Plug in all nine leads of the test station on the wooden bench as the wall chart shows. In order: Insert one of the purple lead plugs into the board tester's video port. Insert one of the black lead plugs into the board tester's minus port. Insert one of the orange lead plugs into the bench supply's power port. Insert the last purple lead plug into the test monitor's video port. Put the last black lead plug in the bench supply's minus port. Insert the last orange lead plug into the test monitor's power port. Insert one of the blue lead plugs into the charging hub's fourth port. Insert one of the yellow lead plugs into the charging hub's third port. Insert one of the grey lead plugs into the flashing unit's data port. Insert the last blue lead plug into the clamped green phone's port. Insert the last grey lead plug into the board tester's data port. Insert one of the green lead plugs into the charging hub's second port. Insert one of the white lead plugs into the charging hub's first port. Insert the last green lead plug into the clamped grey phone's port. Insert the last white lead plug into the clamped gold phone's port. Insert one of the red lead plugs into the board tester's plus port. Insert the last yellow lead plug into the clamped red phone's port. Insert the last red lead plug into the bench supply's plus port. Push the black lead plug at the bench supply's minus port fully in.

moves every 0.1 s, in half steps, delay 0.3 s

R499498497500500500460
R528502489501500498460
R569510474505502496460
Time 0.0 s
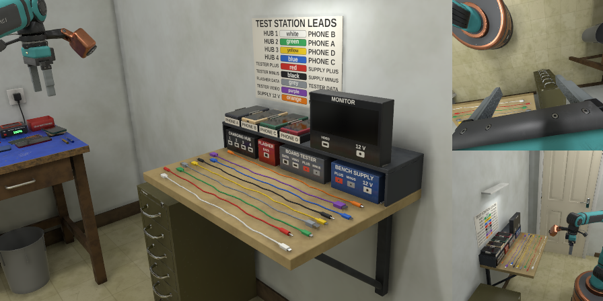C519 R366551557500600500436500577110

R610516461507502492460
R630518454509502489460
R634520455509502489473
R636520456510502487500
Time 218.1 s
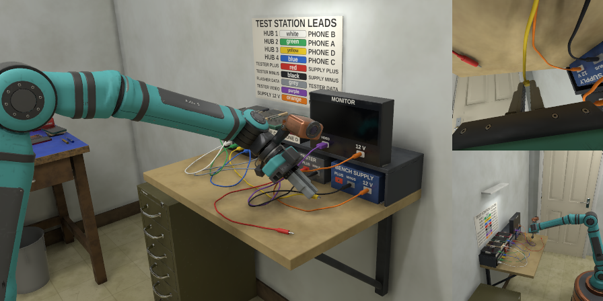C519 R546615494563564457557500582011

R456430499501452498500
R458432503503452499500
R459434506503452499500
R458438515500450500500
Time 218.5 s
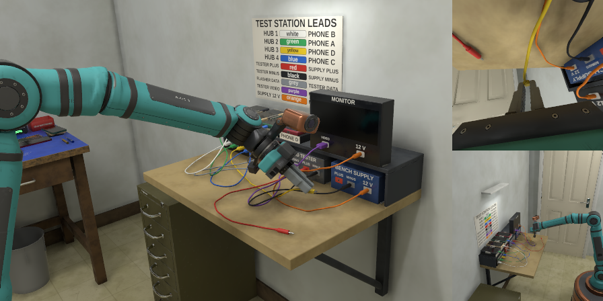C519 R543610494568564465545500589011

R460442525500450500500
R460450539500450500500
R464458553502450501500
R467468574503450499500
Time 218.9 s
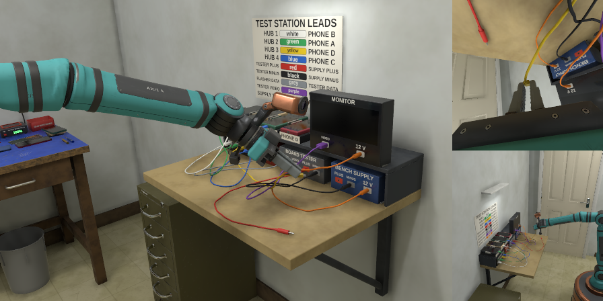C519 R537599495575564485519500598011

R470478592503450499500
R472486609503450499500
R475492620500450500500
R475496627502450501500
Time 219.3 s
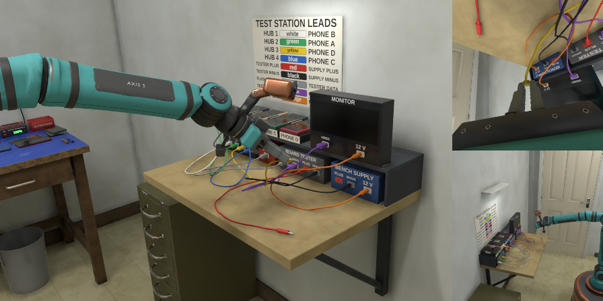C519 R531592503576565507490500600011

R479498632502452501500
R486496636502456501500
R495494637502464501500
R509492633502474501500
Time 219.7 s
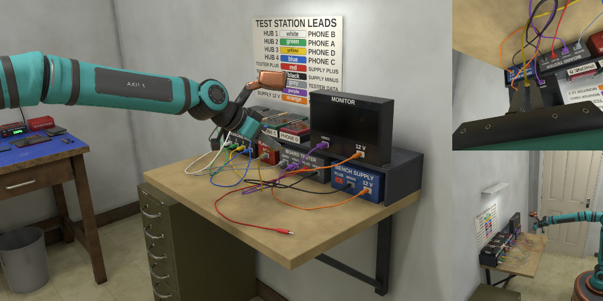C519 R527590521571564528463501593011

R522492627502484501500
R532490622
R534488611
R525490578501498498500
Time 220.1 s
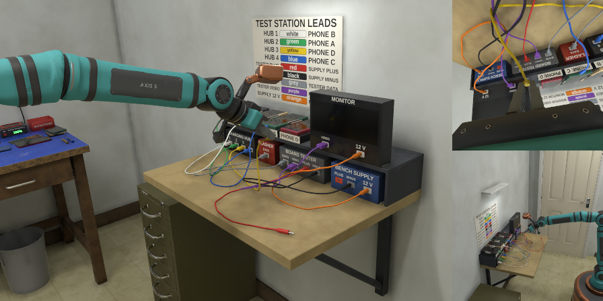C519 R526590543563565542444501583011

hold
hold
hold
hold
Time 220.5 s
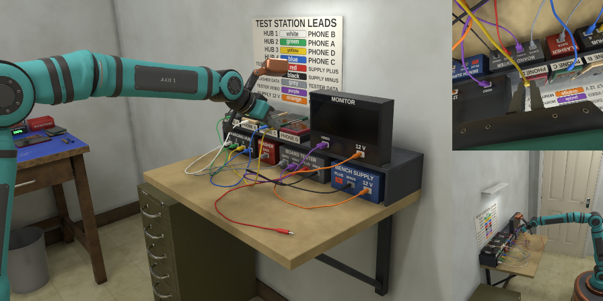C519 R531589562562565545441500581011

hold
hold
hold
hold
R504520512
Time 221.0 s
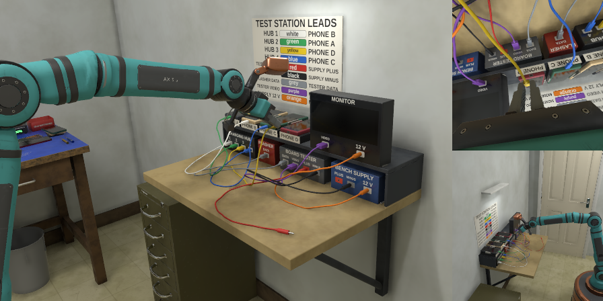C519 R532588564562564545441500581011

R512540523503500499500
R519550530
R522540529502500497500
R518520520
R514506515501500498500
R513500510
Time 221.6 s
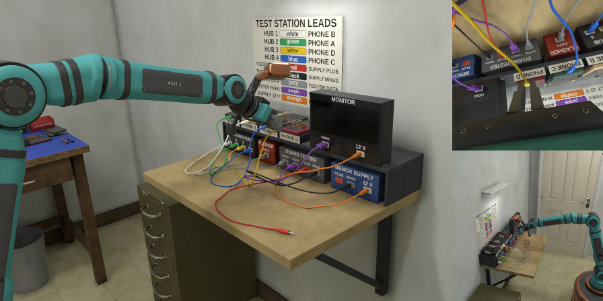C519 R534594567562564546441500581011

R511498509
R509496508
R508496507
R509496508
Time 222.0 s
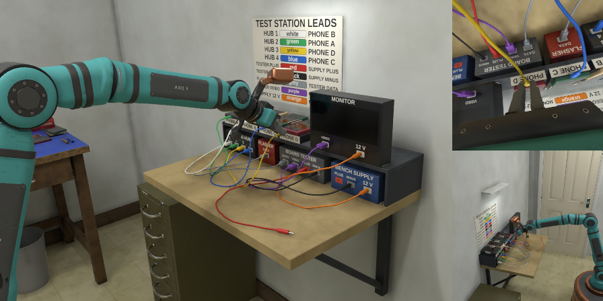C519 R537597570563563546441500581011

R510496506
R512496507
R514496508
hold
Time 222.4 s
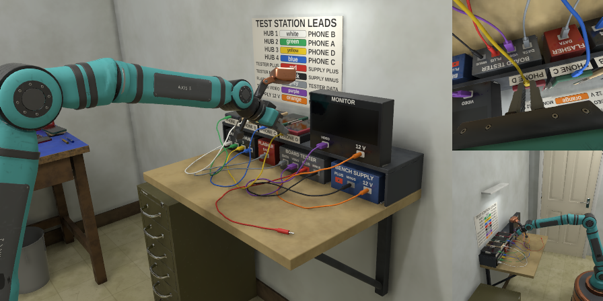C519 R538597571562563546441500581011

hold
R505496503
hold
hold
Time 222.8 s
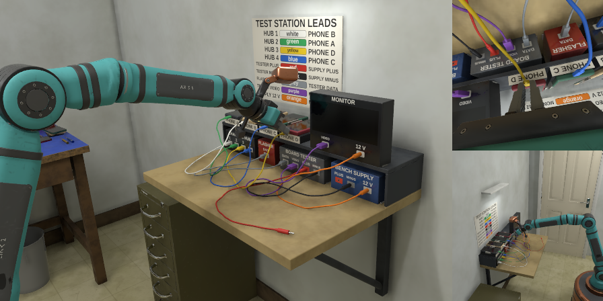C519 R539597572562564546441500581011

R500496500
R498496496
hold
R498496496
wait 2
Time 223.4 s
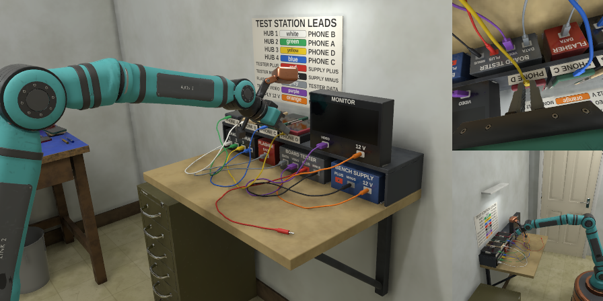C519 R540597572562563546441500581011

hold
R498496499500500500510
R498496499500500500509
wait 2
R496496495
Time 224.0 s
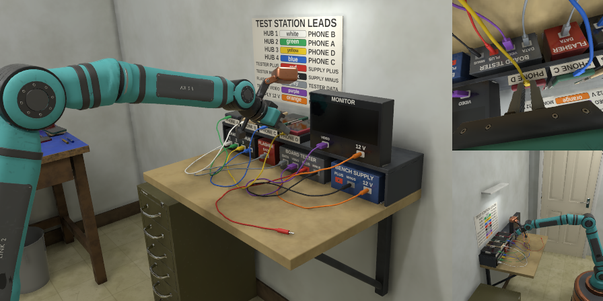C519 R540596572562563546441500580021

R481484484
R460472469
R430466449
R407470430
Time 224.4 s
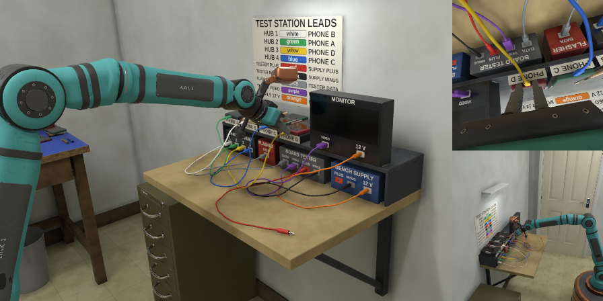C519 R539596572562563546441500580020

R395474418500502500500
R396478409501506498500
R415482397502516497500
R438486386504526493497
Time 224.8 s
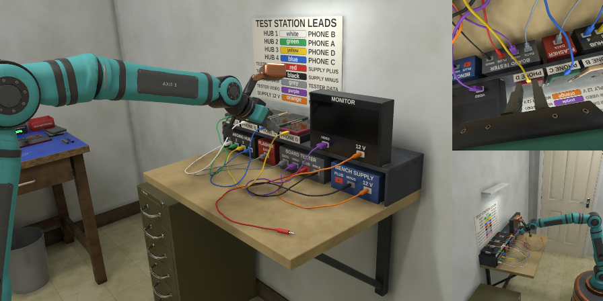C519 R528592563563563546441500580020

R466492382505536491500
R487498385504542489500
R502506392503548490500
R508510397502550492500
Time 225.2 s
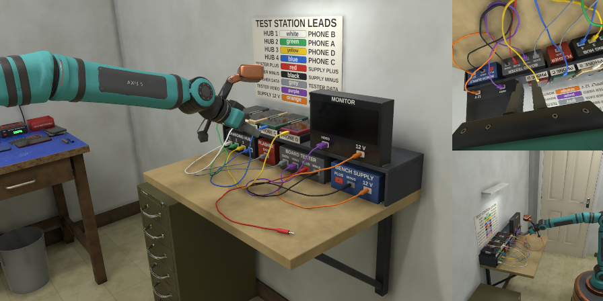C519 R515589547568560541448500586017

R509516403501550494500
R508518405500550496500
R507520406499550497500
R508524409498550499500
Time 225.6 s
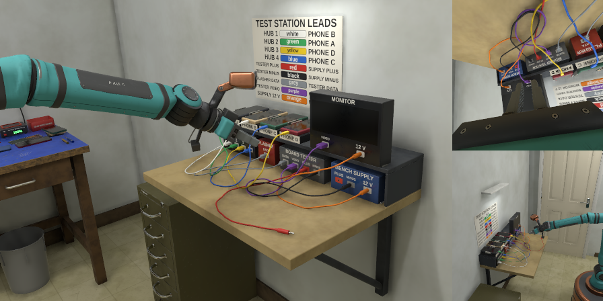C519 R514591529580556524472499596017

R507526411498550499500
R506528413497550501500
R506528413497552501500
R507526411497552501500
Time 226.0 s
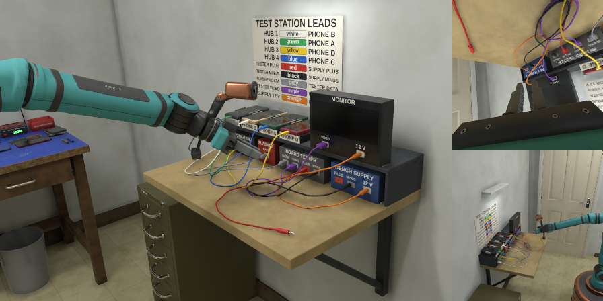C519 R515594514584555501499499600017

R507526411498552499500
R507530411498550499500
R510544413500548500500
R514558418499544502500
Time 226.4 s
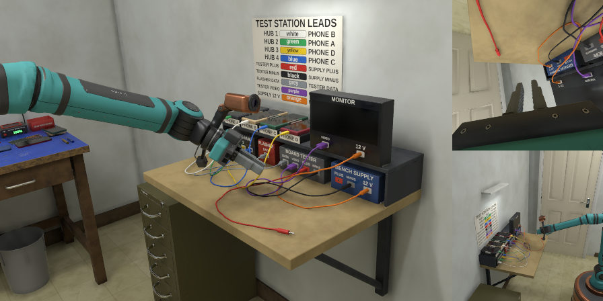C519 R516599499581555477527499596017

R519576437499532502500
R521584457
R516566477
R509536489
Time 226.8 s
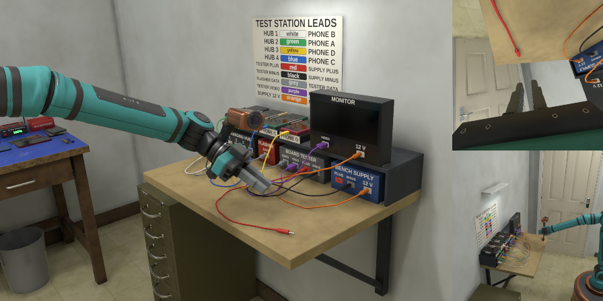C519 R518607485572555458551499586017

R502510497
hold
hold
hold
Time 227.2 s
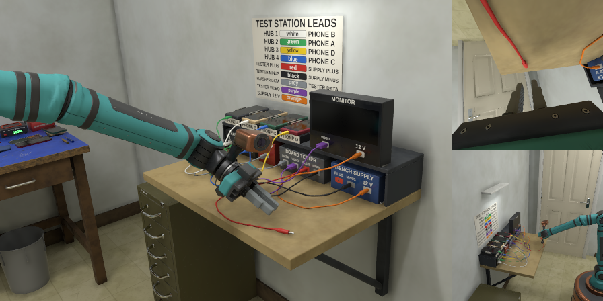C519 R521617481570555454555500583017

R510520492500496500500
R520542486500492500500
R524556484500490500500
R519554488
R510540492
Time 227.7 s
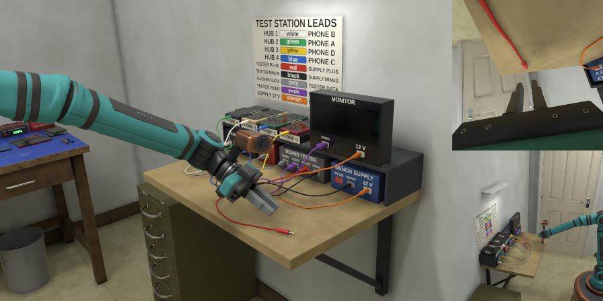C519 R521619481570555454555500584017

R505528496
R499516497
R498508499
hold
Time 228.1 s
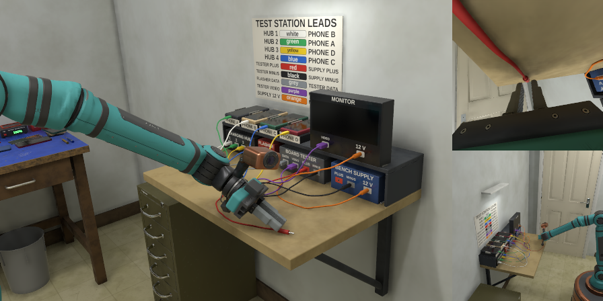C519 R525627479572555457551500586017

R498500499
R498498499500498500483
hold
hold
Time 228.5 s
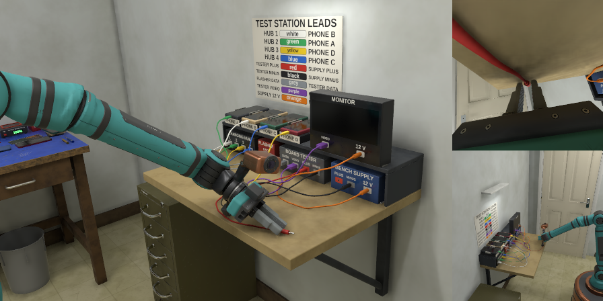C519 R525629479572555457551500586017

hold
R499494502
R499474502500494500500
R496450502500486500500
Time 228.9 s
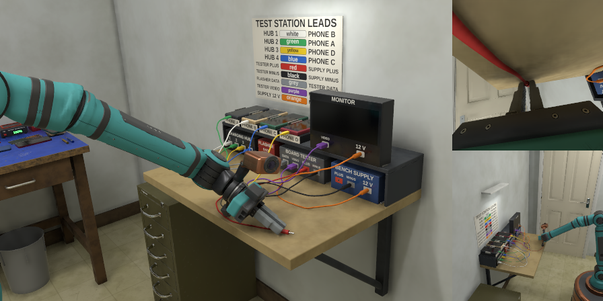C519 R525629479572555458551500586009

R494426506500474500500
R489416510501464498500
R489414514501456498500
R488412516501452498500
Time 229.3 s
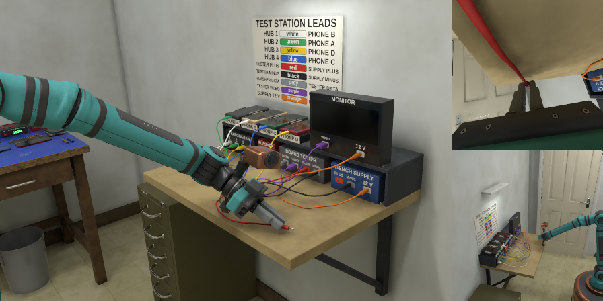C519 R525625479574555461547500588009

R487410518501452498500
R487408522501452498500
R493414531501452498500
R504422540500450500500
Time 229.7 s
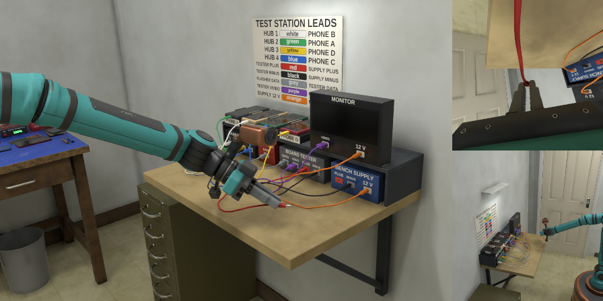C519 R523611482581555479524500597009

R523438556502450501500
R538450569502452501500
R551464582503454499500
R561476588501456498500
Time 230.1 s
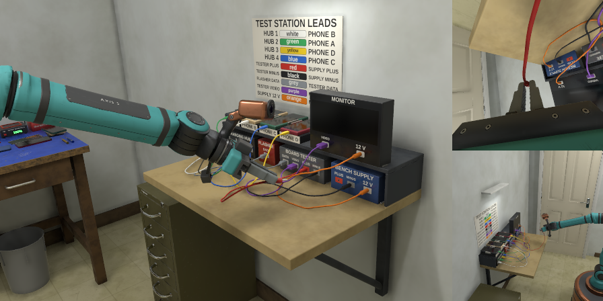C519 R523598487584555502497501600009

R561486588501460498500
R560488583501464498500
R555490575503466499500
R552490573503468499500
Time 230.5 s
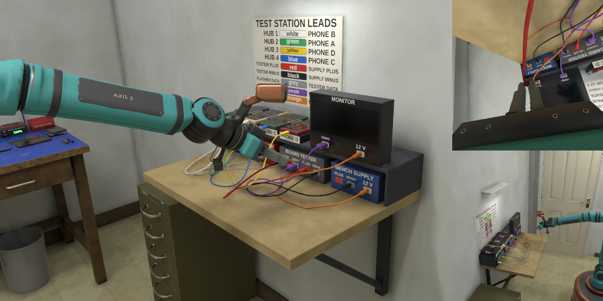C519 R531592500580555524471500596009

R554500574503468499500
R559518580501468498500
R561542576501472498500
R556572562501480498500
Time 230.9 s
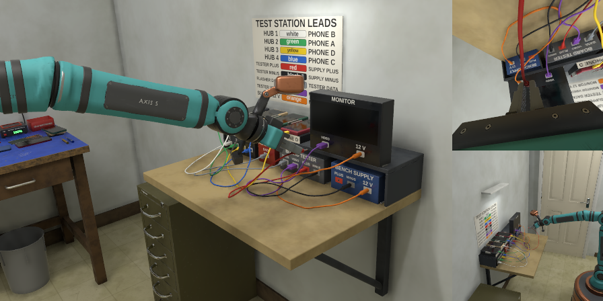C519 R541591513574555539454500589009

R544594543
R531608526
R521598515
R510566506
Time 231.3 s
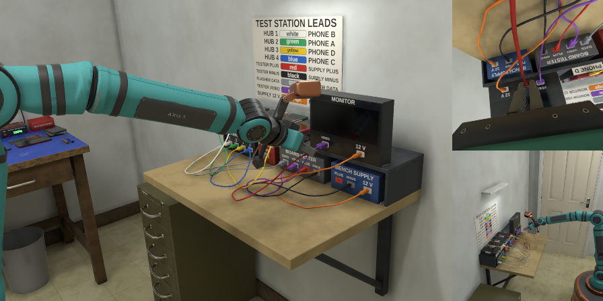C519 R551599525568555549441500581009

R503528502
hold
hold
hold
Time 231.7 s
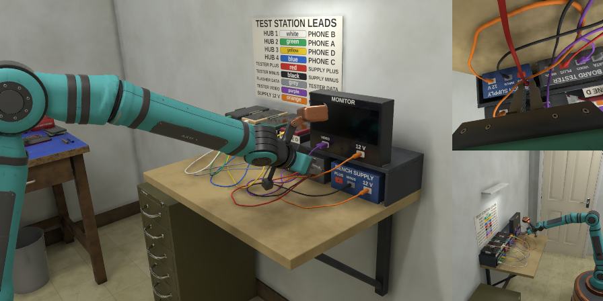C519 R555614527568554550441500581009

hold
R513516498
R530536497501500498500
R543548498
R544542501502500497500
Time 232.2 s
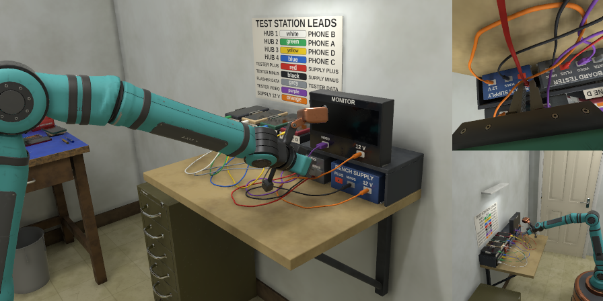C519 R555615527568554550441500581009

R535526504
R524510507
R515502509
R511498509
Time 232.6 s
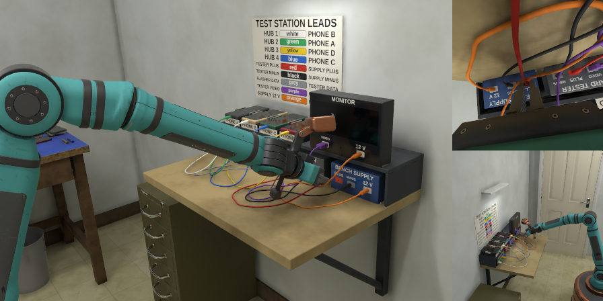C519 R561621527568554550441500580009

R507498509
R507498509
R508496507
R509496508
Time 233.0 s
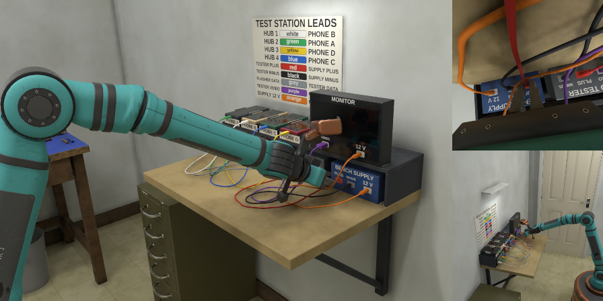C519 R564623528568553550441500580009

R509496508
R510498511
R512498512
R512498512
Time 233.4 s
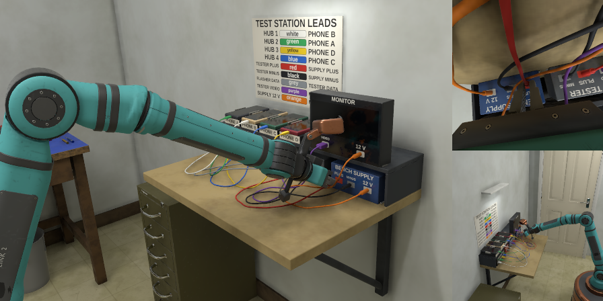C519 R566623529568553550441500581009

R513496510
R514496511
hold
hold
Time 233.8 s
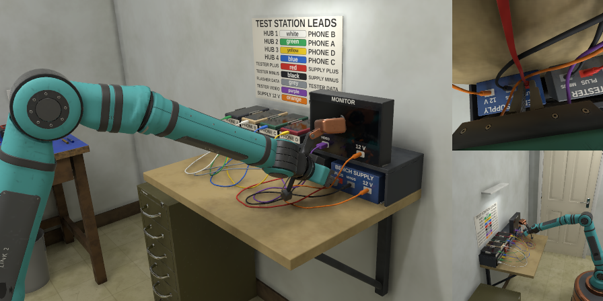C519 R567623530568553550441500581009

R506496506
hold
hold
R501496503
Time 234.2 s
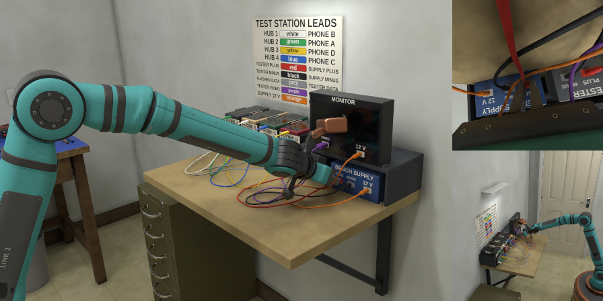C519 R569623531568554550441500580009

R496496500
hold
hold
R496496500
hold
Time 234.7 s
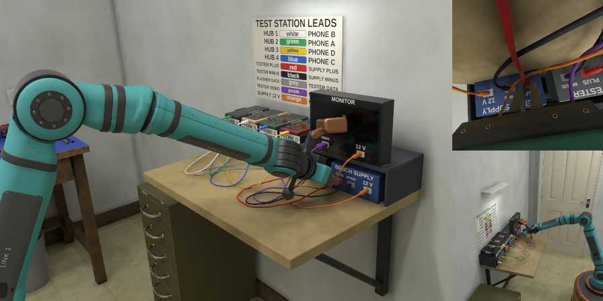C519 R569623531568553550441500581009

hold
hold
R497496501500500500510
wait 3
R495494497
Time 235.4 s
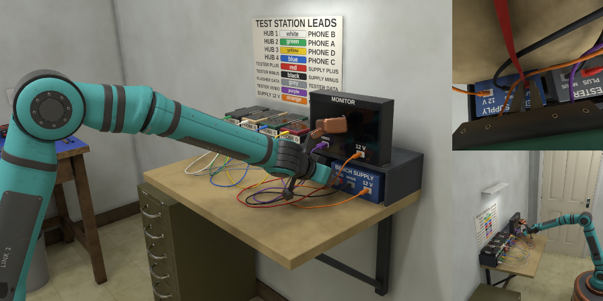C519 R568623531568553550441500581010

R482482487
R464466474
R441444458
R425432446
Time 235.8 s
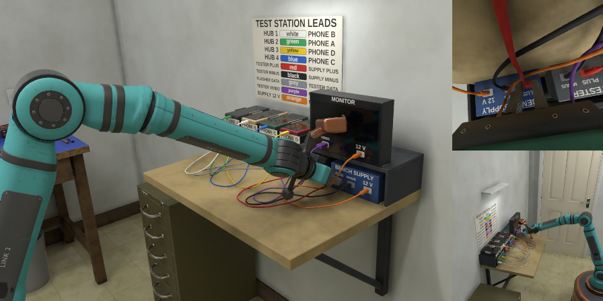C519 R568623531568553550441500581019

R415422440
R410420437
R408418440499500502500
R406418446497500505500
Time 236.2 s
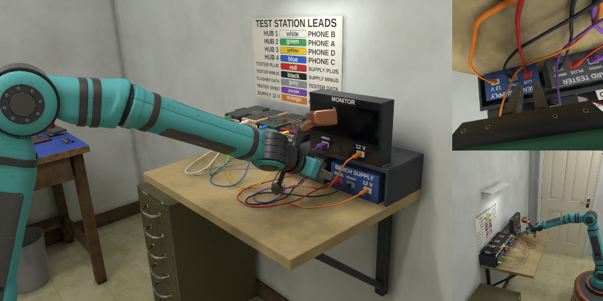C519 R561616526569553550441500581019

R402418462495500509500
R400416477491500511535
R397416492488500516500
R396414503487500518500
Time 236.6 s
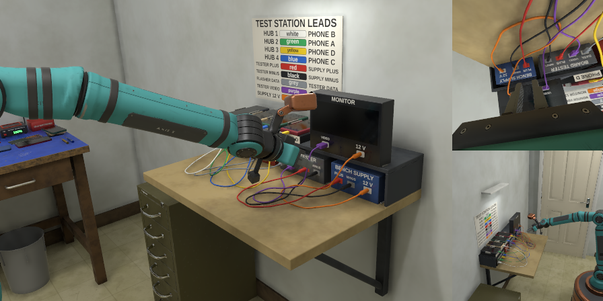C519 R544601515568554550441500581019

R395414507486500520500
R394414509484500519500
R393414511484500519500
R393414511485500521500
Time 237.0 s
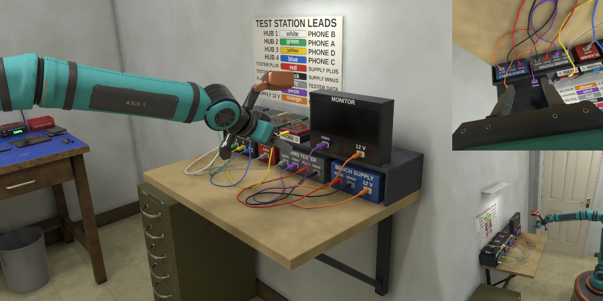C519 R527587514563562547441500581054

R393414511485500521500
R398418511486500520500
R428440508490500513500
R460466504
